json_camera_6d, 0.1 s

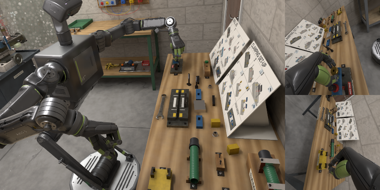R -90 178 671, 37 90 23, 68 -43 59, 0, tips 14 37 123, 19 48 125, 6 44 68, -10 41 60, -22 40 55. L 214 -240 1430, 11 84 54, -25 -50 83, 28, tips 16 -26 124, 24 -68 125, 6 -69 125, -10 -41 58, -22 -40 53. Base. Camera 703, -12 -83 -54
{"right": {"position": [-0.090, 0.178, 0.671], "rotation": [-0.627, 0.064, 0.777, 0.685, -0.430, 0.588], "gripper": 0.000, "thumb": [0.014, 0.037, 0.123], "index": [0.019, 0.048, 0.125], "middle": [0.006, 0.044, 0.068], "ring": [-0.010, 0.041, 0.060], "little": [-0.022, 0.040, 0.055]}, "left": {"position": [0.214, -0.240, 1.430], "rotation": [-0.964, 0.220, -0.151, -0.245, -0.503, 0.829], "gripper": 0.028, "thumb": [0.016, -0.026, 0.124], "index": [0.024, -0.068, 0.125], "middle": [0.006, -0.069, 0.125], "ring": [-0.010, -0.041, 0.058], "little": [-0.022, -0.040, 0.053]}, "base": [0.000, 0.000, 0.000]}

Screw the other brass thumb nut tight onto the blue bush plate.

{"right": {"position": [-0.090, 0.178, 0.671], "rotation": [-0.627, 0.064, 0.777, 0.685, -0.430, 0.588], "gripper": 0.000, "thumb": [0.015, 0.040, 0.122], "index": [0.019, 0.051, 0.125], "middle": [0.006, 0.044, 0.068], "ring": [-0.010, 0.042, 0.061], "little": [-0.021, 0.040, 0.055]}, "left": {"position": [0.213, -0.239, 1.431], "rotation": [-0.963, 0.220, -0.154, -0.248, -0.505, 0.827], "gripper": 0.026, "thumb": [0.016, -0.027, 0.124], "index": [0.024, -0.066, 0.125], "middle": [0.006, -0.069, 0.125], "ring": [-0.010, -0.041, 0.058], "little": [-0.022, -0.040, 0.053]}, "base": [0.000, 0.000, 0.000]}
